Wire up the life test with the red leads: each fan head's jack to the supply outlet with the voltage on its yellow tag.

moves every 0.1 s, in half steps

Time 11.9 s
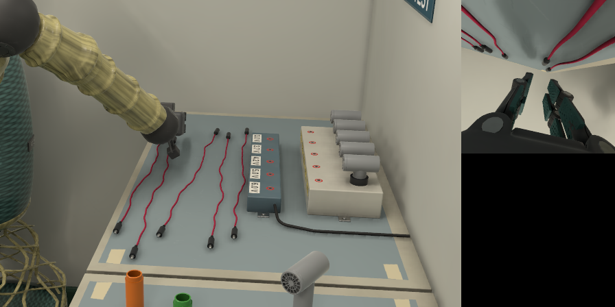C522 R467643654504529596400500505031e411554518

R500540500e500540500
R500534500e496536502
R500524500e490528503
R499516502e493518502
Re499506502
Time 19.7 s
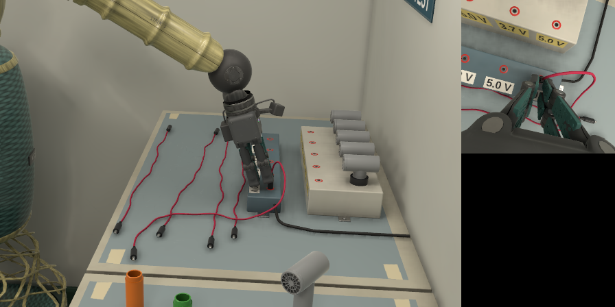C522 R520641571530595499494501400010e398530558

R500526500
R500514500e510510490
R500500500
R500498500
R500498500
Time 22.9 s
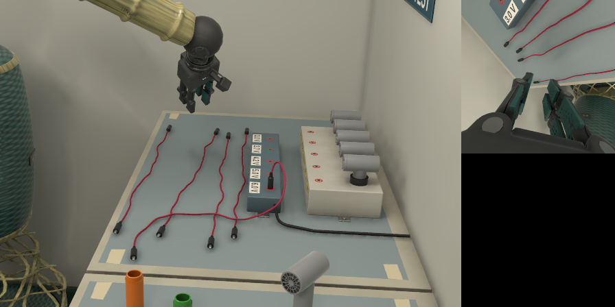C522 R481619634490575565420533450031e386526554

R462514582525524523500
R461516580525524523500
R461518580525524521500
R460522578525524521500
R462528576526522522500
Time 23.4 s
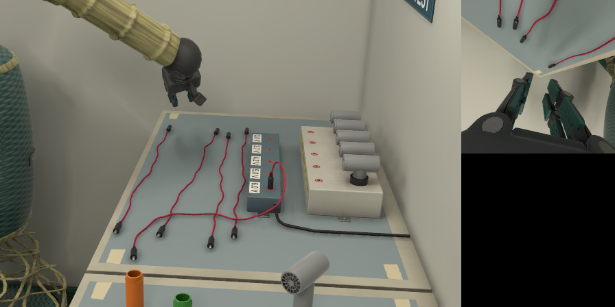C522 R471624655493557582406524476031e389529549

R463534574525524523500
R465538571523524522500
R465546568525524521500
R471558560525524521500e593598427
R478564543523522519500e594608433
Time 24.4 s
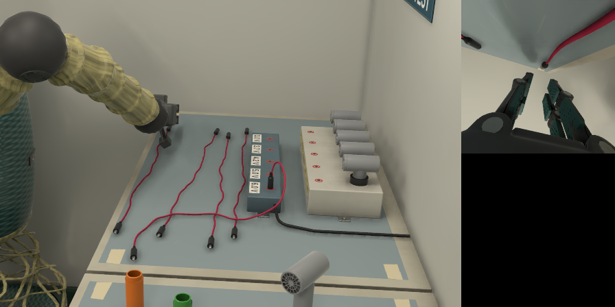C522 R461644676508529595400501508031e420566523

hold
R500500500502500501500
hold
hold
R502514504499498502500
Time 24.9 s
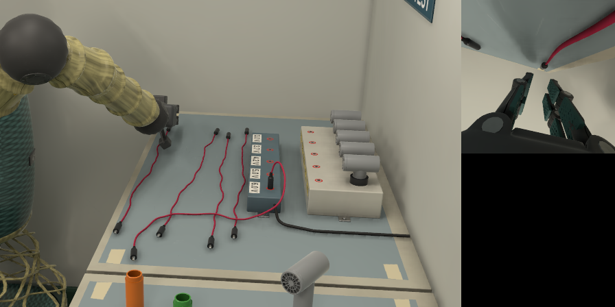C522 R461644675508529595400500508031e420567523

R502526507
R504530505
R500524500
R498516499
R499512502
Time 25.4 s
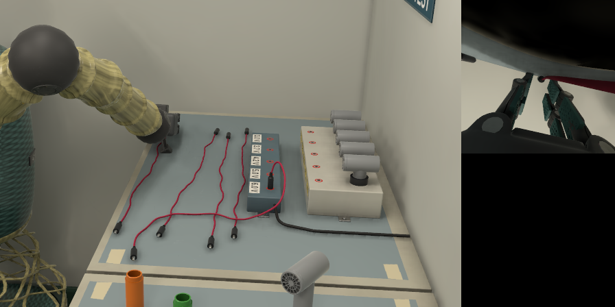C522 R461650676507529595400500507031e425571523

hold
hold
hold
R500504500497500500490
R500504500497500500490
R500504500497500500490
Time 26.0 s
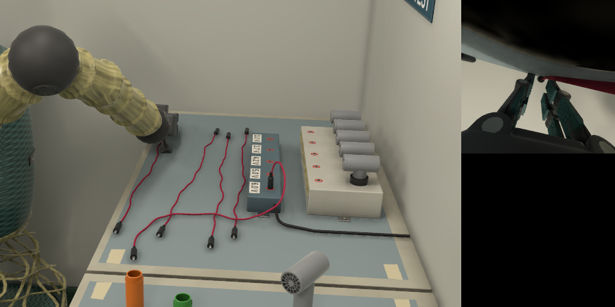C522 R461650676507529595400500507024e425572523

R502504501500500500490
R502504501500500500490
R502504501497500500488
R502504501497500500500
hold
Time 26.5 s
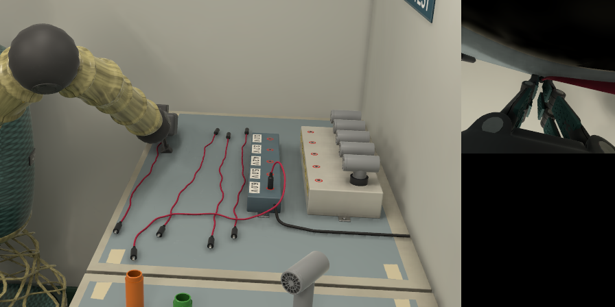C522 R462651676507530595400500507010e425571524

hold
hold
R499484494494494495500
R499462487488488489500
R501442481482484484500e421376561
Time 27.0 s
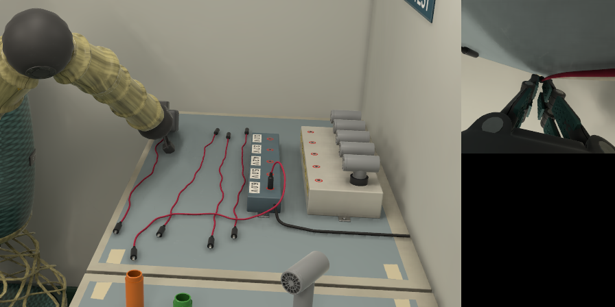C522 R462647674504532594400504503010e420562528

R507436473479480482500e411386556
R514436461475478479500e412402552
R519438454475476479500e414410556
R522444449474476478500e421418564
R527452446474476478500e431434561
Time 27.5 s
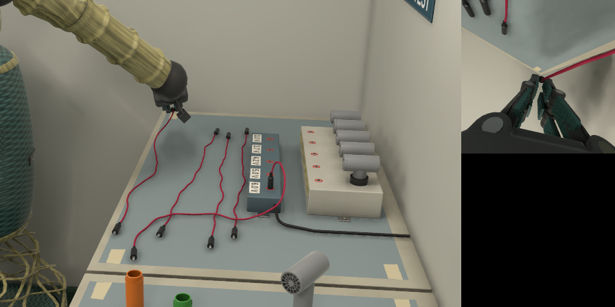C522 R465631664494552585404520481010e398537543

R531456441477476478500e444448553
R534460440477476478500e456460547
R537466440474478478500e466470540
R538472438474478478500e474476535
R537474436474476478500
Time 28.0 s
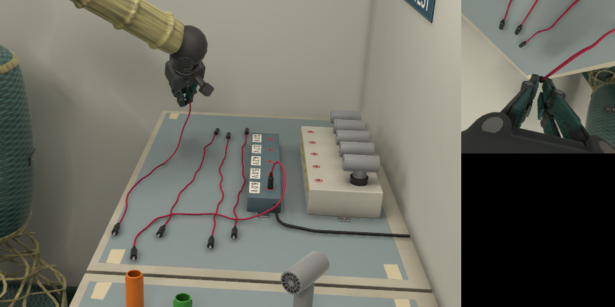C522 R474622647489571570416531456010e387527554

R540476435474476478500
R540480435474476478500
R540484435477476478500
R543486435477476478500
R544488433474478478500
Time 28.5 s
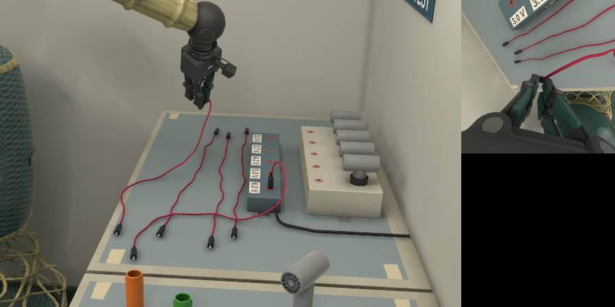C522 R485617630492586550435533432010e385524559

R543490435474478478500
R543490435474476478500
R547492433475476477500
R549494434475476477500
R547494436474478478500
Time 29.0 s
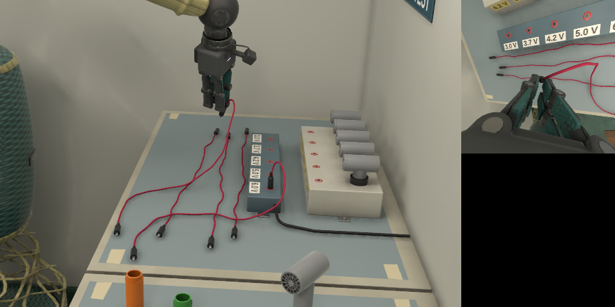C522 R496614612501596529457527414010e386523563

R550496435474478478500
R553500437475476477500e510502503
R557502440475476477500e512504501
R560506442475478477500
R561512448475478477500
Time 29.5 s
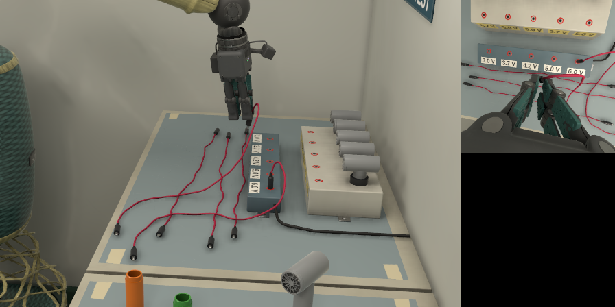C522 R510615596516598509481512403010e389524564

R556516461478480479500
R546518474480482483500
R531512488488490489500
R515506496495496494500
R506504499
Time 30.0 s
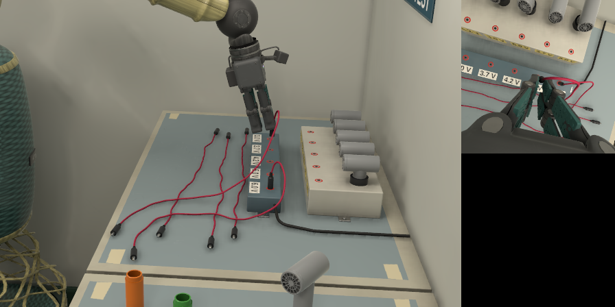C522 R521618589527596499494500400010e393525567

hold
hold
hold
hold
R500532500499500502500
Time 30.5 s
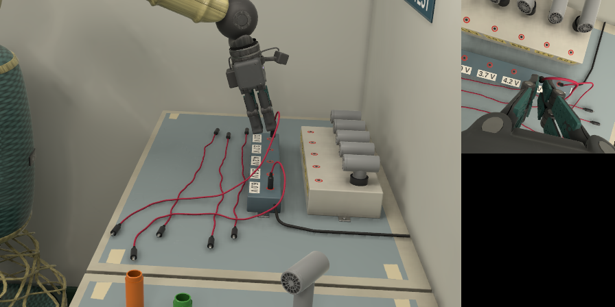C522 R521619589528596498494500400010e394525567

R499564502
R500576500499498502500e526512502
R497564500e524510498
R497548500e518508499
R499536502e513506502
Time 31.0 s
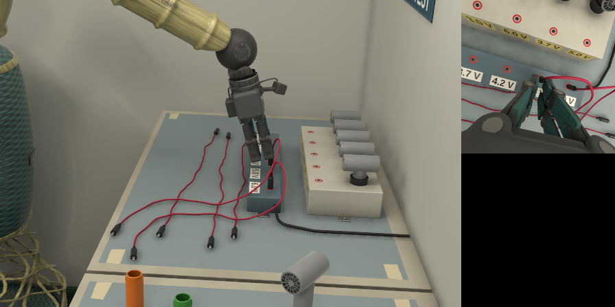C522 R521636589526596498495499400010e400527568

R500524500e510506503
R500518500e509504502
R500520500e509504502
R499524502e510504503
R499530502e513506502
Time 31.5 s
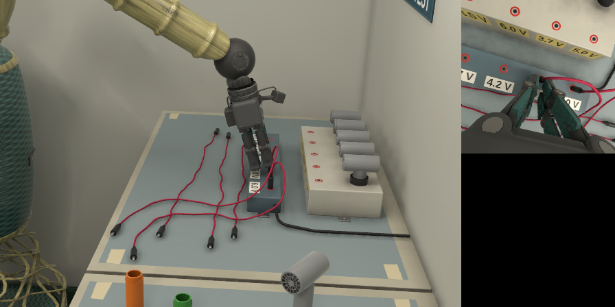C522 R521640589528596498495499400010e402528568

R500536500e517508500
R500530500e516508499
R500526500e514510498
R500512500e510508497
R500500500e505506496
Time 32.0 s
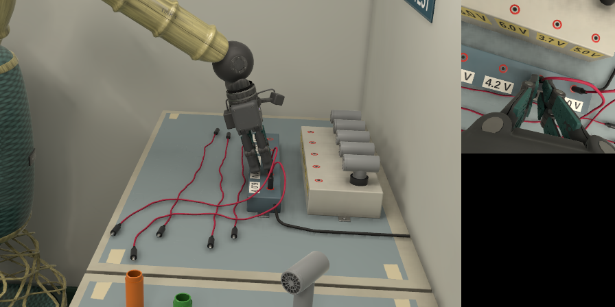C522 R521641589528596498495499400011e401528569

R500498500e505504496
Re504502498
hold
hold
R500498500500500500520
hold
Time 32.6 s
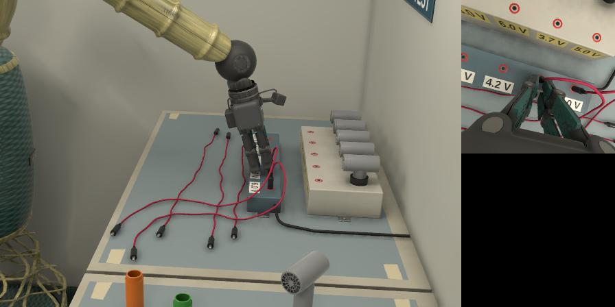C522 R521641589527596498495499400012e402529568

hold
hold
R499496502500502500500
R492482504505506504500
R485466507510512510500
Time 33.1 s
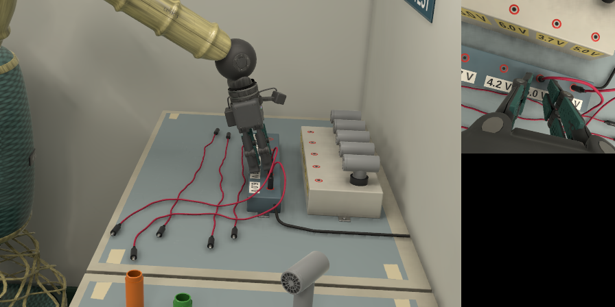C522 R520640590526597499493501400031e401528568

R479450512518518516500
R476444519521520518500
R470442530524522518500e482500470
R469446539524524518500e486500475
R470456548525524521500
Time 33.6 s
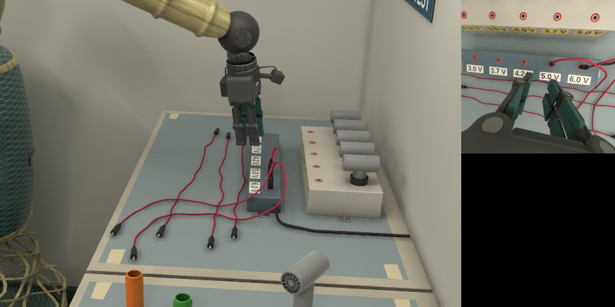C522 R513626596513598514473517405031e396528561

R474464555525522521500
R475472561525522521500
R474478563525524521500
R477484565525524521500
R479490566526522519500
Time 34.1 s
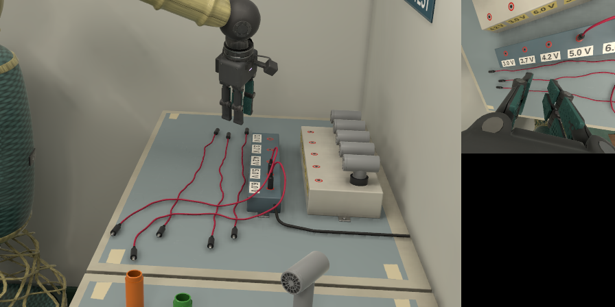C522 R506618612500594534449529419031e396528561

R481496566526522519500
R481498566525524521500
R483502567523524519500
R485504568524522518500
R486506567526522519500
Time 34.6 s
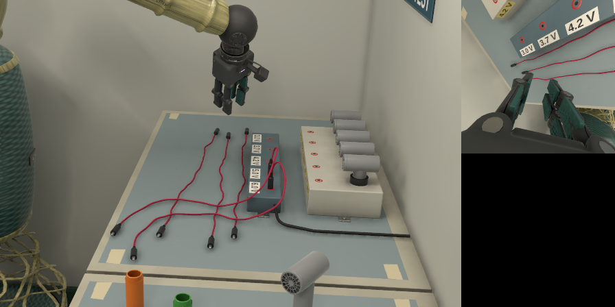C522 R502618629495584554429535439031e399529560

R487508565526524519500
R485510564525524521500
R484512565526524519500
R485516564524524518500
R487518562524524518500
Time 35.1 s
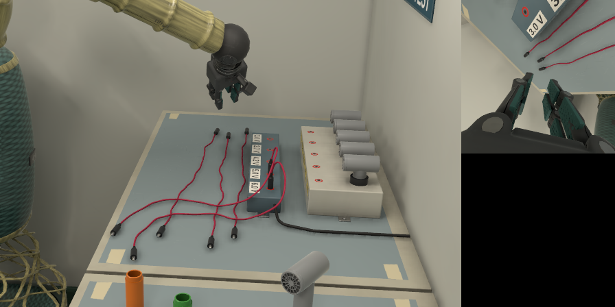C522 R499620645495570571414533461031e402532556

R487520562525524521500
R488524561525524521500
R487528558524524518500
R486532557524524518500
R488538551526524519500
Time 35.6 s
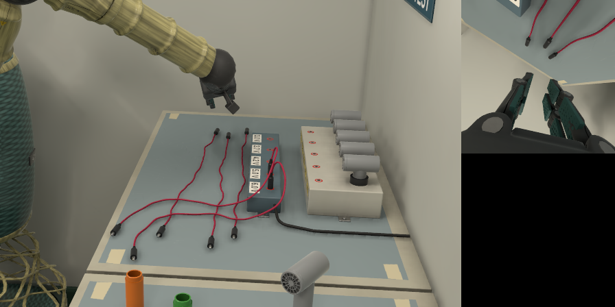C522 R495627662502551586403521490031e410540549

R488546546526524519500
R492556538524524518500
R493560530523524519500
R495554516520520517500
R496544505518516513500
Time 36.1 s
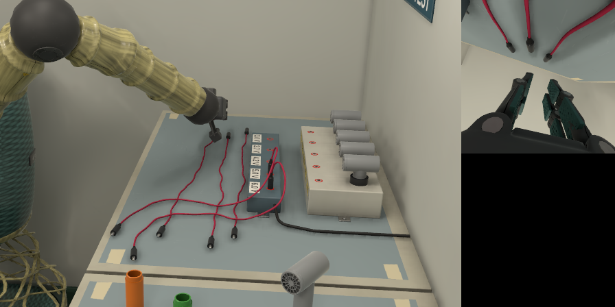C522 R493640672514533593401504513031e425562532

R499528502510510507500
R500516500
hold
R499502502
hold
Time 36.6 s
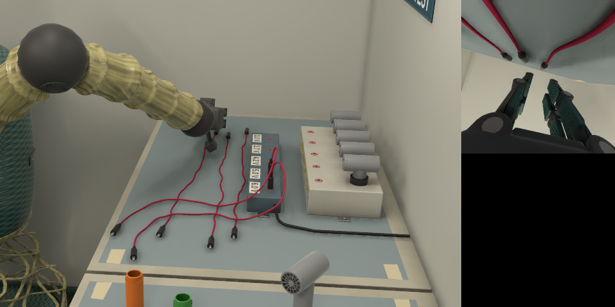C522 R493644672517529594402500518031e428572526

hold
hold
hold
R501514506500498500500
R501526508502494501500
R502530507
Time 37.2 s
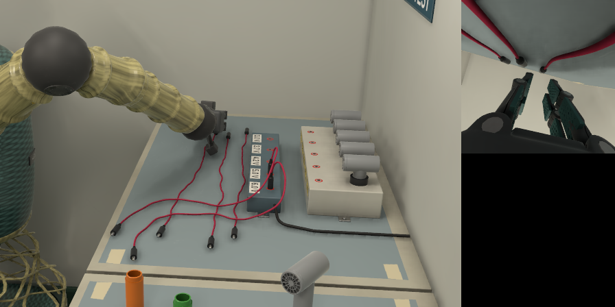C522 R493647673515529595401500516031e430573527

R502524501
R500516500
R499510502
R499506502
hold
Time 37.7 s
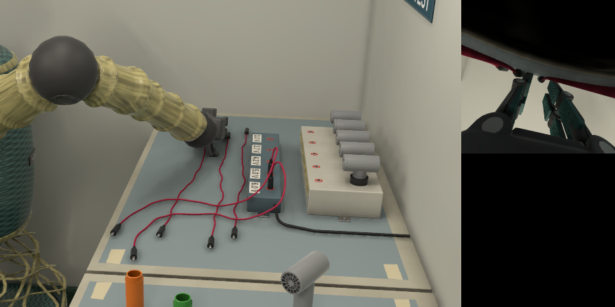C522 R494651673514528595401500515031e432577527

hold
R499506502497500500490
R499506502497500500490
R499506502499500502490
R502506501500500500479
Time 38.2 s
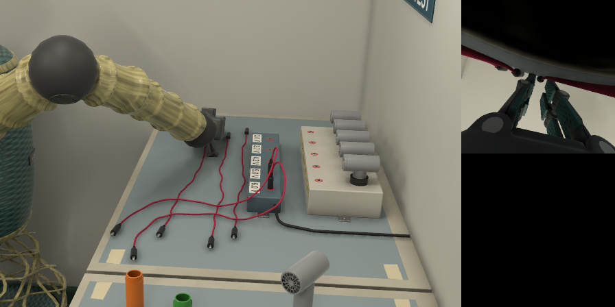C522 R493651673514529595401500515020e432576527

hold
hold
hold
hold
R500490497492494497500
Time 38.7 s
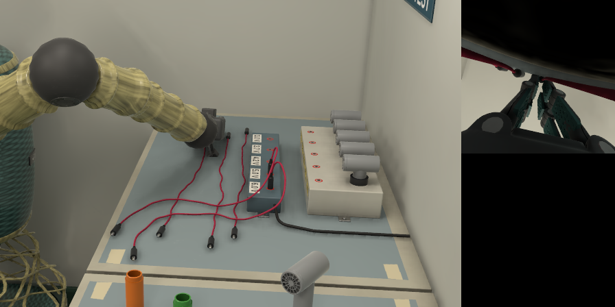C522 R494651673514528595401500515010e432577526

R498474493485488489500
R497456490479482485500
R497448483477480483500
R499446477477478481500
R501448476475478479500
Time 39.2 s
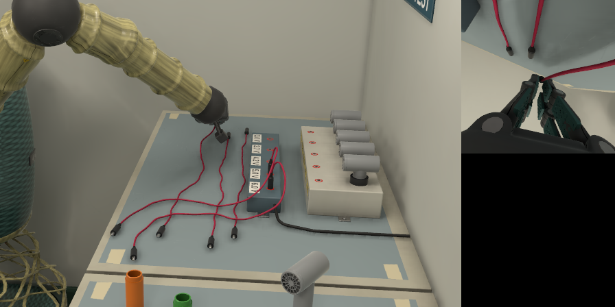C522 R493640669504542590401514498010e421552542

R503450472474476481500
R504452471474476481500
R505456466477476481500
R506458465477478481500
R510462463475478479500
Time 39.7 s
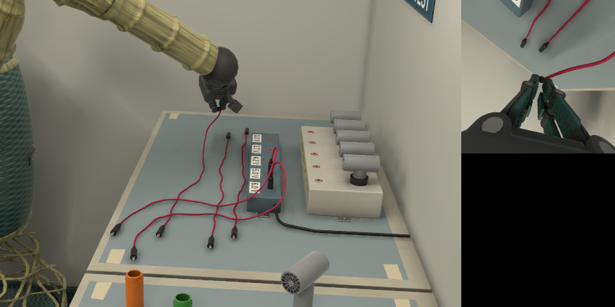C522 R494629661496559580407527476010e408536556

R510466460475476479500
R511470458476476482500
R513472455476478482500
R513474455475478479500
R514478453475476479500
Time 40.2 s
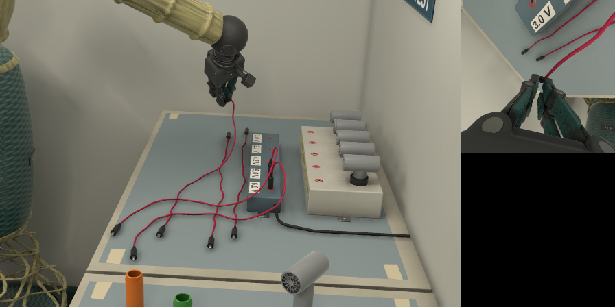C522 R497620648493578562422534448010e401529564

R516482452475476479500
R517484450477476481500
R516484452477476481500
R517486450475478479500
R520490450474478481500
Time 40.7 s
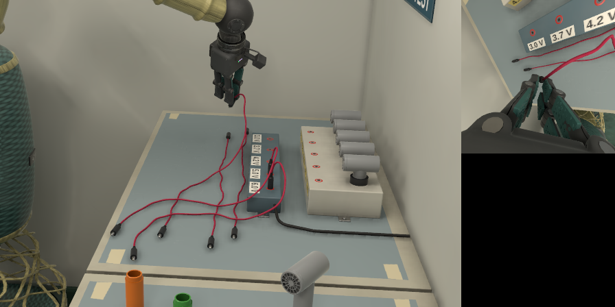C522 R501616636496589545439534428010e397526569

R520490450474478481500
R524492451475478479500
R524494451475476479500
R526496452477476481500
R528498451477478481500e495498506
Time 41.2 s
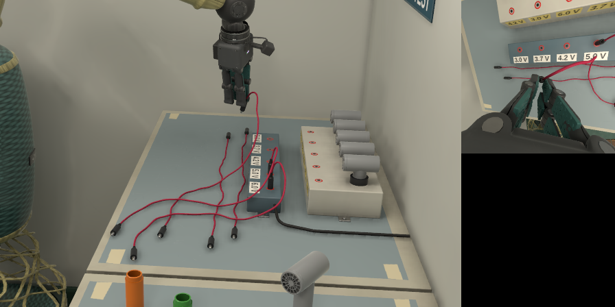C522 R507614621506597523464523410010e394524573

R532500454475478479500e497498508
R536504457475478479500
R540510462475478479500
R544516468477478481500
R537518480480480483500
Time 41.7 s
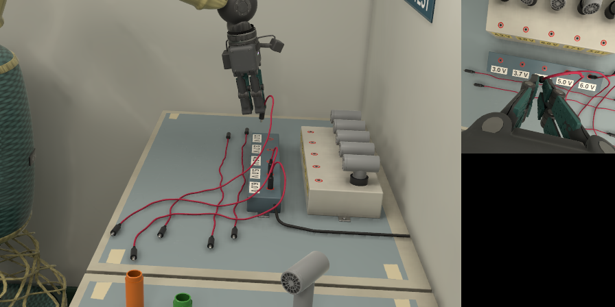C522 R517616610520598504487507401010e395523576

R530516490483484485500
R518510496490492490500
R508504499
R503502500
hold
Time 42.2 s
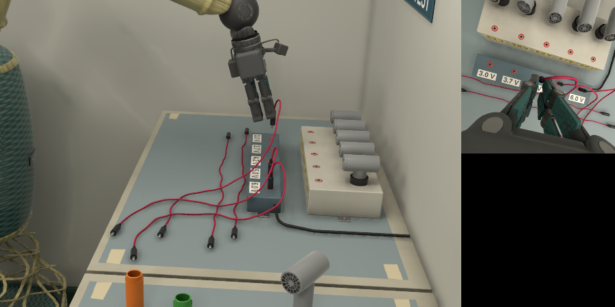C522 R522618608527596498494500400010e397524579

hold
hold
hold
R499534502500498500500
R499568502
R500580503
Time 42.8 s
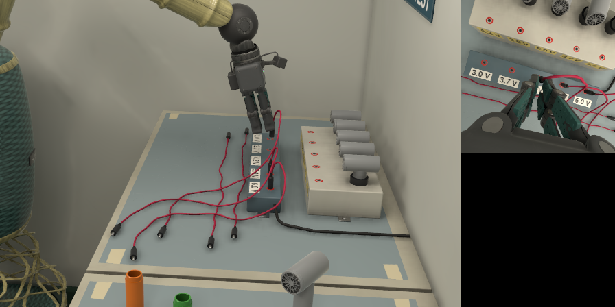C522 R522628608527596499495500400010e399525579

R500566503
R499548502500500500500
R500536500
R498526499
R497518500
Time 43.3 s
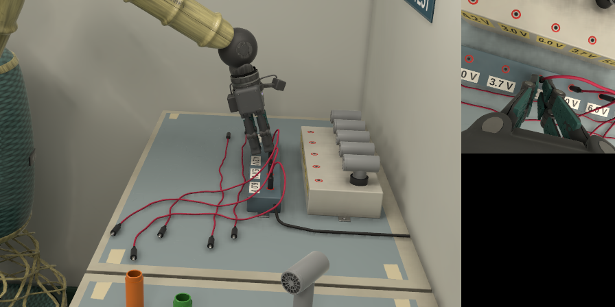C522 R521639608527596499495500400010e404527581

R499520502e510506493
R500526500e515508493
R500532500e517510497
R502534501e517510500
R502532501e517510500
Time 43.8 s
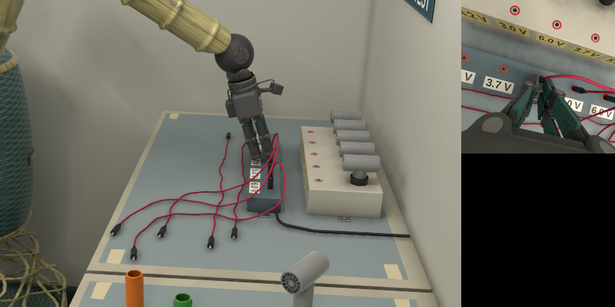C522 R521641608530595498495500400010e405527581

R502528501e517510497
R502514501e511508495
R502502501e508506493
R502498501e506504495
hold
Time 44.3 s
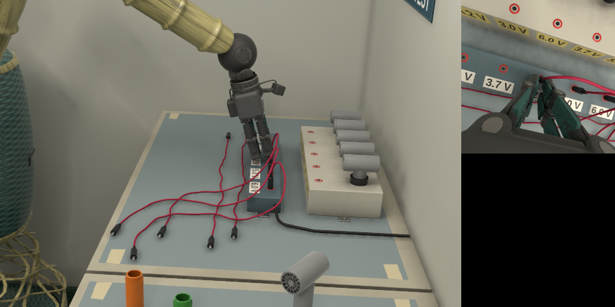C522 R522641608527596498495500400011e405527581

hold
R500500503502500501520
hold
hold
hold
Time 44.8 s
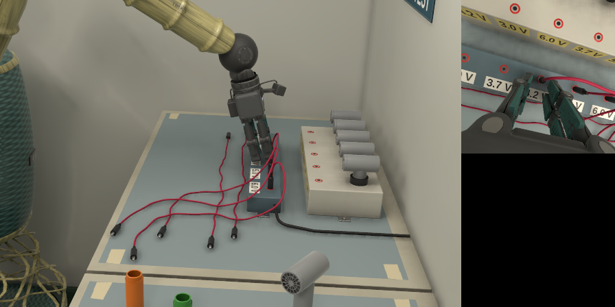C522 R522641608526597499495500400031e406528580

R497490500503502502500
R492478501508508506500
R485462504515514513500
R480450510520520520500
R478446513522522521500
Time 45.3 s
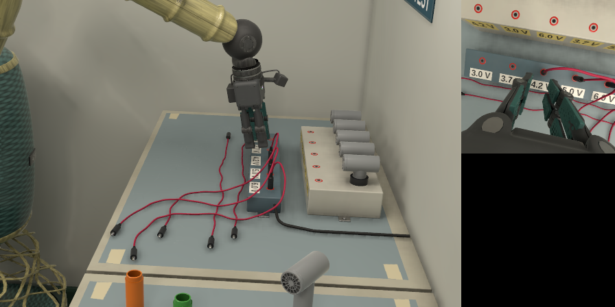C522 R518633610516598508482511402031e404528575

R476446519523522522500
R475448527523522522500
R476456532523524522500
R476462539523524522500
R477468545525522523500
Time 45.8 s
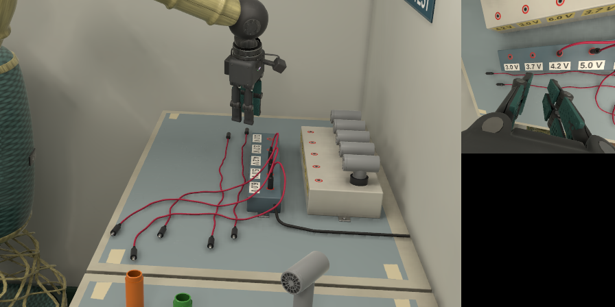C522 R512621618501596527459525413031e402528569

R479476549525522523500
R480484550523522522500
R481490556525522521500
R484496555525524521500
R487502552523524522500
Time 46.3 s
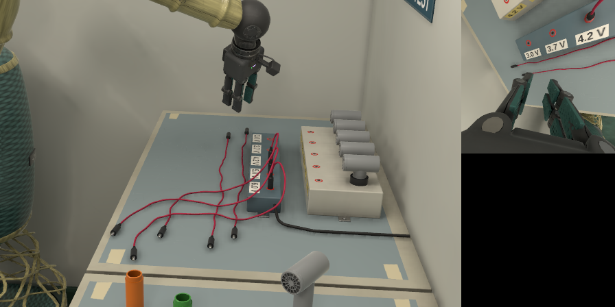C522 R507617631492588546438532428031e404530566

R488506553525522523500
R490508555526522522500
R491512553525524521500
R489514552523524522500
R489516552523522522500e521524471
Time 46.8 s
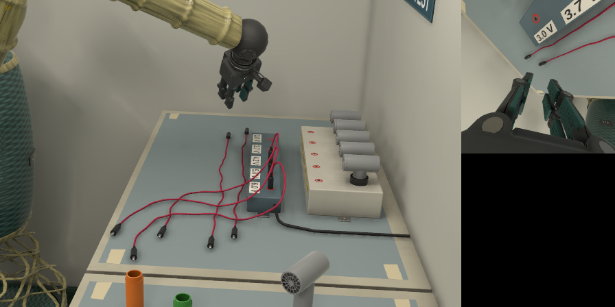C522 R504620647488572568417530453031e409534562

R490520547525522521500
R491526546525524521500
R491530546525524521500
R491534543525524521500
R491540536523524522500
